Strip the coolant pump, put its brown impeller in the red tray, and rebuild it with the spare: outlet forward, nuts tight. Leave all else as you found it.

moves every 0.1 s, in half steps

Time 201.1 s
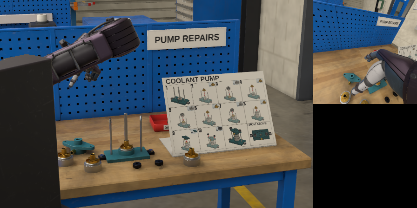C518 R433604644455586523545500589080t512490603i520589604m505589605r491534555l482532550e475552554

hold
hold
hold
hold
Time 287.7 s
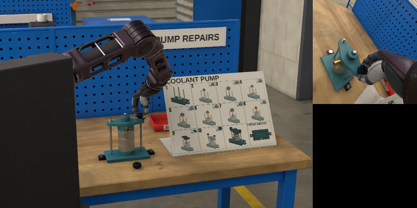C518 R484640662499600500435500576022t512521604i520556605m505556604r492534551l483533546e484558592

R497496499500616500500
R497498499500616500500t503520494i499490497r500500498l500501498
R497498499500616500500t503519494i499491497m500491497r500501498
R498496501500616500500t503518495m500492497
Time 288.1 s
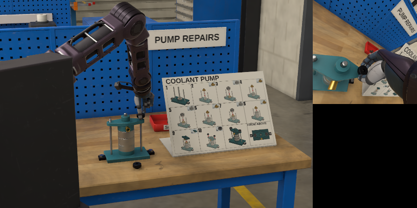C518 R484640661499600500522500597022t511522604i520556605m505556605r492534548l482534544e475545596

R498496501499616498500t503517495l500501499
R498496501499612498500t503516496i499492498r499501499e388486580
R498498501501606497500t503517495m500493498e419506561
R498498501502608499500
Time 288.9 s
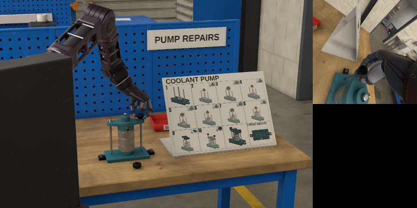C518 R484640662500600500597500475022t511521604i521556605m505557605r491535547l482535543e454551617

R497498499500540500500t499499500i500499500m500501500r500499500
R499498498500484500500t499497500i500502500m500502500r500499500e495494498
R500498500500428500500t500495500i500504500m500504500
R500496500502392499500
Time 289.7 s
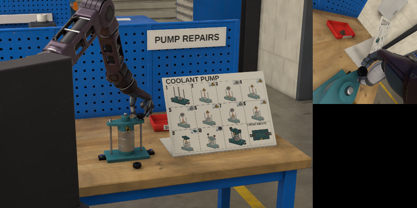C518 R484640662500600501582499558032t511517604i521561605m505561605r492534549l482533545e456541609

R497500495500388500500t501500500l500500502
R500500496502386499500l500500503
R499502498502384499500r500500502
R498500501500384500500t501505500i500495500m500495500r500500502l501499503
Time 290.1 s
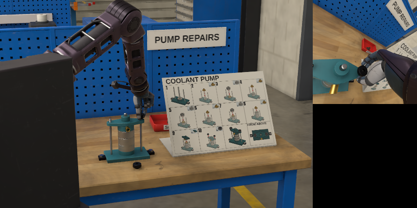C518 R484640662500600500514500599032t512517604i520561605m505561605r492533554l482533548e476546594

R498500501500384500500
R497500499502384499500i500495500m500495500
R499500498502384499500i500499500m500499500
R500498500500434500500t500511497i499495498m500495498r500501498l500501499
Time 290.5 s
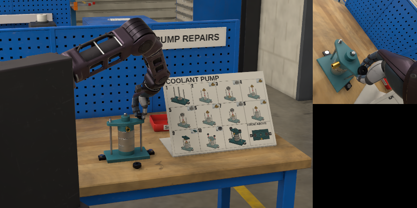C518 R484640661500600501444499583025t513519605i520557606m505558606r492533555l482532550e484559593

R497498499498522501500t501519494i499491497m500491496r500500497l500500498
R495498498500590500500t500518495m500492497
R495496498500616500500i499491498r500500498l501500498
R496496500500618500500t502520494i498490497m500491497r500500498l501501498
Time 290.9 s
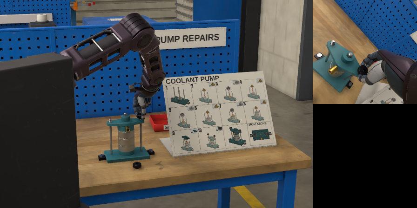C518 R484640661500600500462500593022t511522604i520557605m505557605r492533553l482532548e482552591

R496496502500616500500t504521493i498489497m500490496r500500498
R498496501500618500500r500500498l500500498
R498496501500618500500t505521493r500500498l500500498
R498496501500616500500e389480581
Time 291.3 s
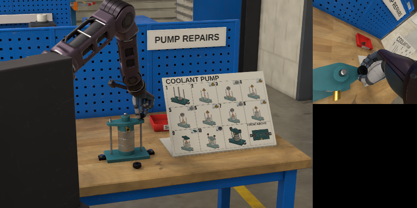C518 R484640662499600500552500585022t512521604i520556605m505556605r492533550l482533545e467542602

R498496501502610499500r500501498l500500498e403498569
R498498501502608499500t504519494i498491498m500492497l500501498e439516551
R498498501500612500500t504518495i498492498
R497498499498614501500t504517495i499493498m500494498r500501499
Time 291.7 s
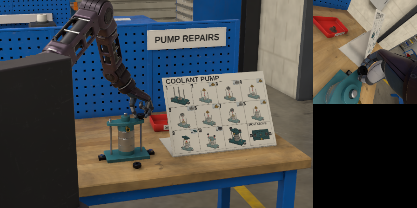C518 R484640662500600501597499523022t512521604i520556605m505556605r492534548l482534543e453544613

R497498499499610503500t504516496i499494498l500501500
R497498499499592503500t502509498i499496499m500497499
R497498499501556502500t500501500i499499500m500499500l500499500
R497498499500510500500t500498500i500501500m500501500r500499501l500499500
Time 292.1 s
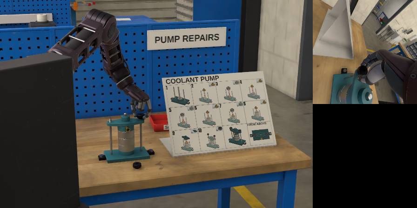C518 R484640662500600500592500461024t511520604i520557605m505557605r492535548l482535543e455553618

R497498499502450499500t500496500i500503500m500503500e493472490
R498498501502406499500t500496500i500504500m500504500
R499496498502386499500
R499498498500386500500r500500502l500500501
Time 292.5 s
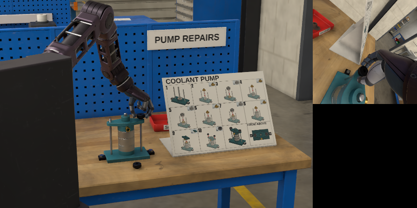C518 R484640662500600501600500504031t511517604i520560605m505560605r492534549l482534543e453545614

R498498496500392500500t501500500r500500503l500499502
R498498496500396500500r500499503l501499505e560488455
R498500496500394500500t501501500r500499503
R499502498500388500500
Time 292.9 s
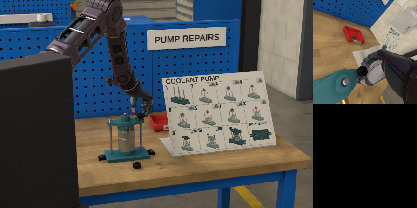C518 R484640662500600500569500573032t512516604i520561605m505561606r492533552l482533547e464541604

R499502498500384500500r500500502l500500502
R497498499502384499500t500505500i500495500m500495500r500501503l500500502
R497498499502384499500
R498500501502384499500t500505500i500495500m500495500
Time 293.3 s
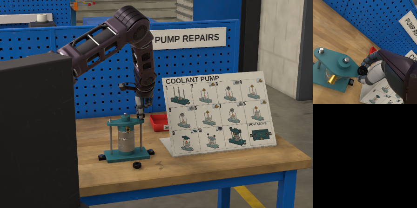C518 R484640662500600500482500598026t512520604i520558606m505558606r492534555l482533550e481551591

R498500501500386500500i500498499m500498499
R497498499500394500500t501512497i499495498m500495497r499500498l500500498
R496498497500430500500t502520494i498490497m500492496
R496498497t501522493i498489497m500491497r500500497
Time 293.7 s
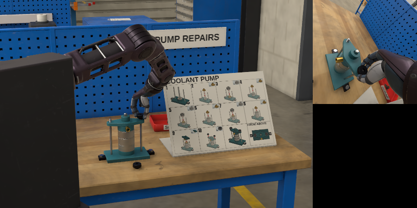C518 R484640662500600500423500563023t514521604i520557605m505556605r491534554l482533549e484563595

R496498497500496500500i499488497m500490497l501500498
Rr500500498
Rr500500498l501501498
R497498499500526500500r500500498l500500498
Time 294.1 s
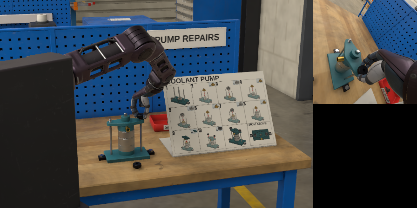C518 R484640662500600500421500562022t513522604i521556605m505556605r492534552l483533547e484563595

R497498499500570500500
R497498499500602500500t502519494i498491497m500492497r500500498l500500498
R497498499500614500500t502517495i498492498r500500498
R497498499500616500500t503515495m500493497r500500498
